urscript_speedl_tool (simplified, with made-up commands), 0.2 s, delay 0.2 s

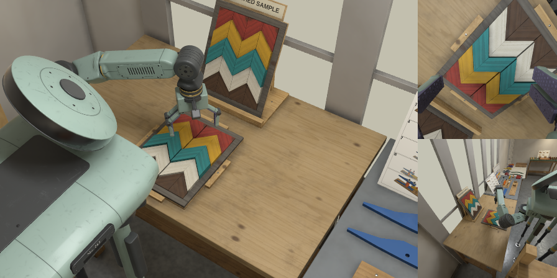R -83 1159 1090, 0 100 0, -98 0 -18, 120. Base. Camera 2177, -3 74 67, 100 3 0

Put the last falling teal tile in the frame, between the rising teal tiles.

halt
